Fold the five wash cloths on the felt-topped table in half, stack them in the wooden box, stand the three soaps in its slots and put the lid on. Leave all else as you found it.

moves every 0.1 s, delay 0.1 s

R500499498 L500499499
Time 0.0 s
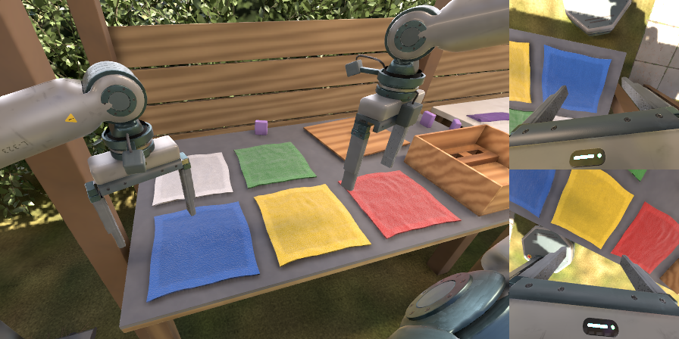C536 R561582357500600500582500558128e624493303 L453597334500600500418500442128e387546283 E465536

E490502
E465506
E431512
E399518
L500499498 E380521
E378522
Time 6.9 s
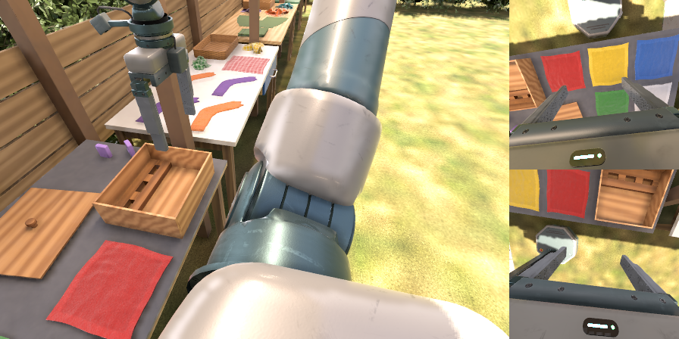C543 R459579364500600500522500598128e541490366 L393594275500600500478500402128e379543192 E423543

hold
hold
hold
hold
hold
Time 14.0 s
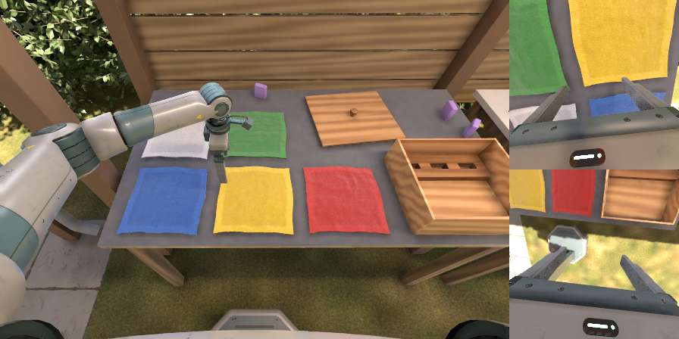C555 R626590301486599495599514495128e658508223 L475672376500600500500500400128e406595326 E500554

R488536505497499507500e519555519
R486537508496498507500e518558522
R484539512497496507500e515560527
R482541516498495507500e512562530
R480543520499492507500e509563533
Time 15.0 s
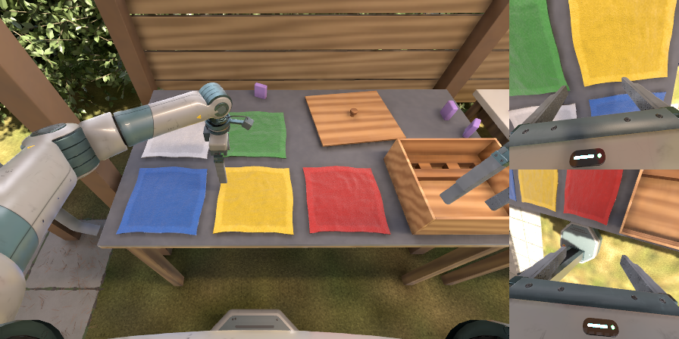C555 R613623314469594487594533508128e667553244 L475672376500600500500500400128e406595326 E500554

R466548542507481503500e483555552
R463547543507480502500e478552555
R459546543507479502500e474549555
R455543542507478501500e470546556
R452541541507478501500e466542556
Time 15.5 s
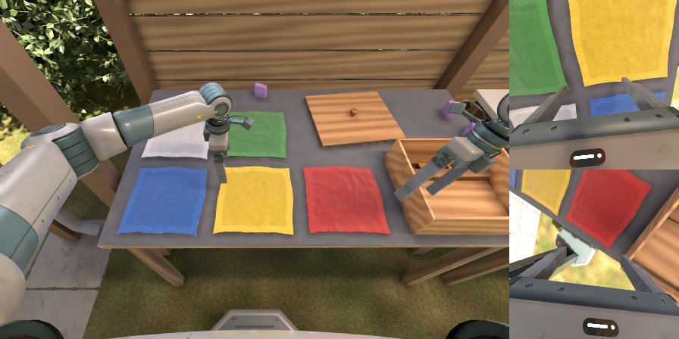C555 R601642331467593485587536535128e660574264 L475672376500600500500500400128e406595326 E500554

R449538539508477500500e463538555
R448535538508477499500e460534554
R446532537508477498500e457530553
R445530535508477497500e454527552
R445526533508477497500e453522550
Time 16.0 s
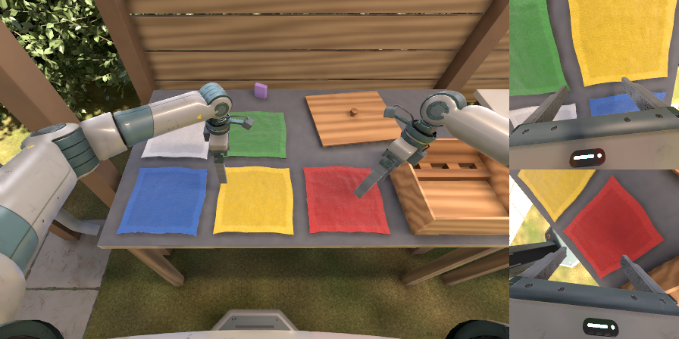C555 R581658347472595484571532563128e646589285 L475672376500600500500500400128e406595326 E500554

R445523531508477496500e452518548
R446519529508477496500e451514545
R447516528508478496500e451511542
R449513526508479495500e451508539
R451511524508480495500e452506536
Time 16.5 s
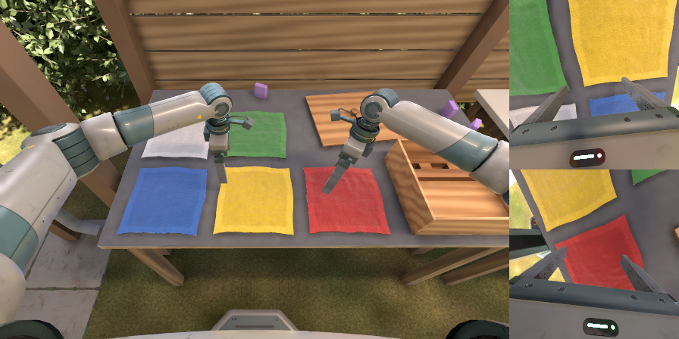C555 R560668359481597486548522585128e628596304 L475672376500600500500500400128e407595326 E500554

R453508522508480495500e454504533
R456506520507481495500
R459504518507482495500
R462502516506484495500
R466502514506485495500
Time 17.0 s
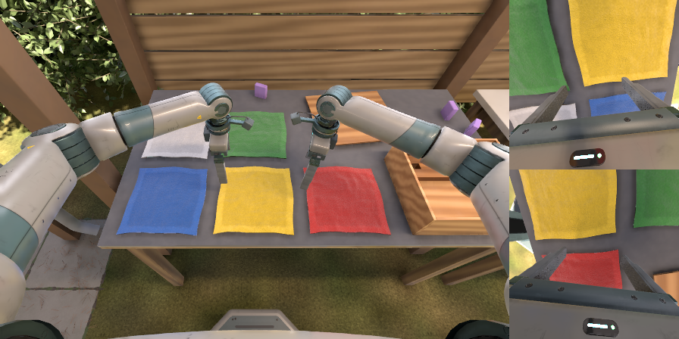C555 R542671369491599491524511596128e610598316 L475672376500600500500500400128e407595326 E500554

R470500513505487496500
R473500511505489496500
R477499509504491497500
R481498507504492497500
R485498505503493498500
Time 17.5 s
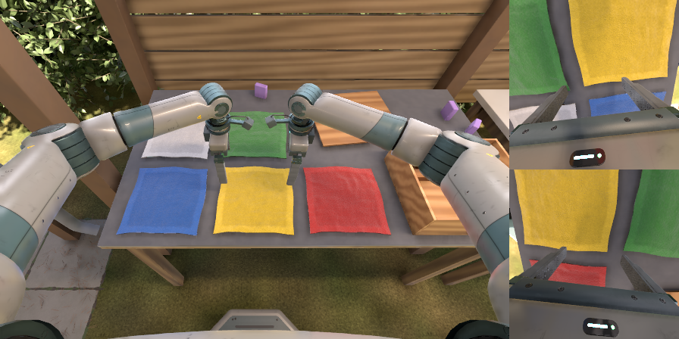C555 R530672374498600497507503600128e598597323 L475672376500600500500500400128e407595326 E500554

R490498504
R493499502501497499500
hold
R499499499
hold
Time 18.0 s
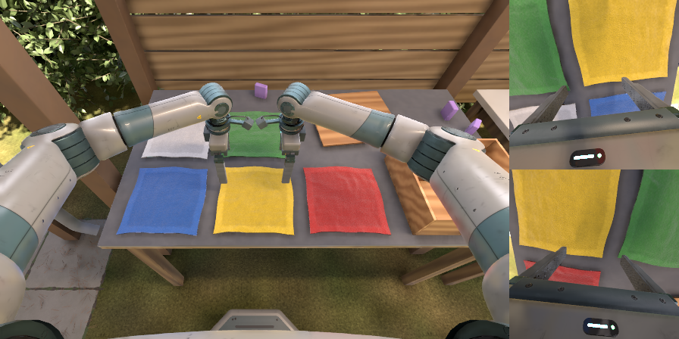C555 R525672376500600499500501600128e593597325 L475672376500600500500500400128e407595326 E500554

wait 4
R501498498
hold
hold
hold
R500500499500500500483 L500499499500500500483
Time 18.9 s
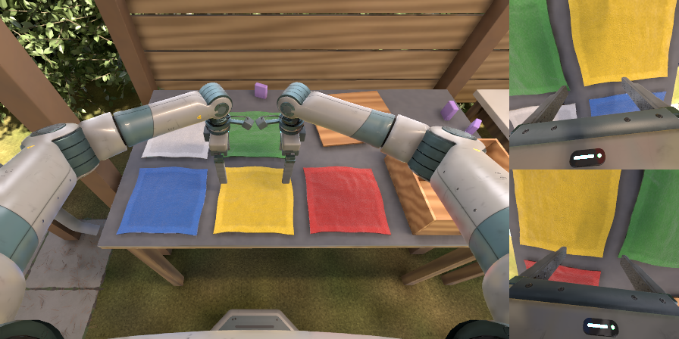C555 R526672376500600500500500600128e593597325 L475672376500600500500500400128e407595326 E500554

R500503499 L501503500
R500508499501500500470 L501508501500500500460
R501513499 L502513502500500500474
R501517500501500500471 L502517502500499500467
R501520500 L503519502
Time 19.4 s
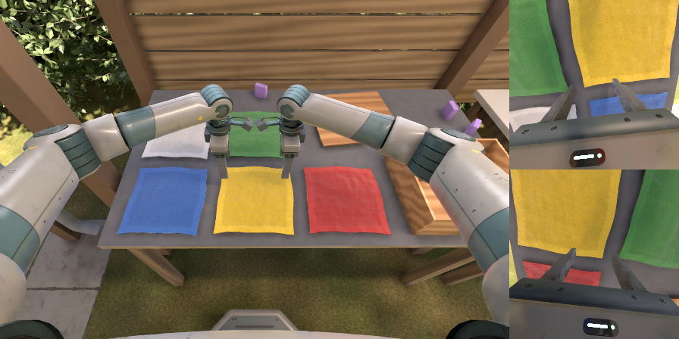C555 R526674376500600500500500600084e593598325 L476674376500600500500500400085e408596325 E500554

R500521500500500501495 L502521501500500500494
R500521500 L501522501
R500520499 L500521500
R500518499 L500518499
R500515499 L500515499
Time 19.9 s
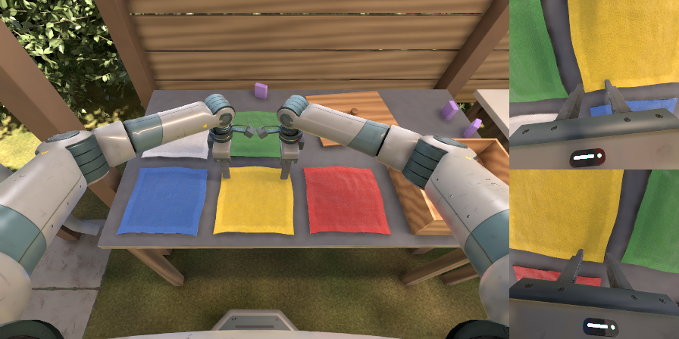C555 R526682376499600500500500600050e592602323 L476682377500600499500499400050e411600325 E500554

R500510499 L500510499
hold
hold
hold
hold
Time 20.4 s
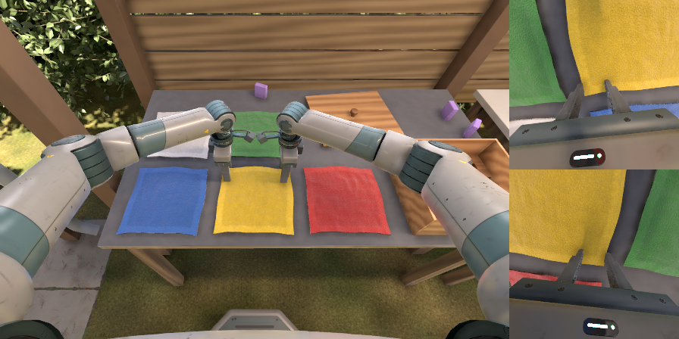C555 R526687376499600500500500600050e591604322 L476687377500600500500500400050e412602324 E500554

hold
R500500499 L500501499
R500502499 L500502499
R500503499 L500503498
R500503499 L500503499
R500503499 L500503499
R500503499 L500503499
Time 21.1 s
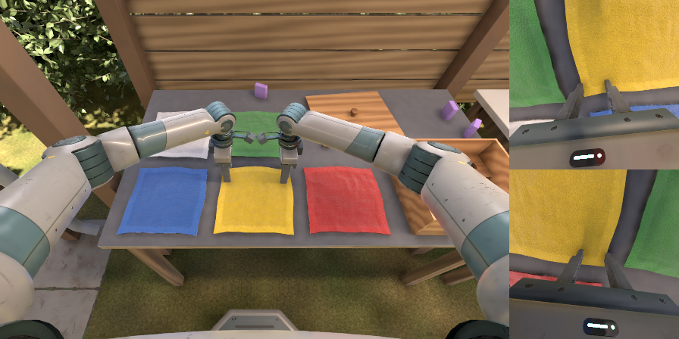C555 R526688376499600500500500600050e590604322 L476688377500600500500500400050e412602324 E500554

L500503499
R500502499 L500503499
R500502499
hold
hold
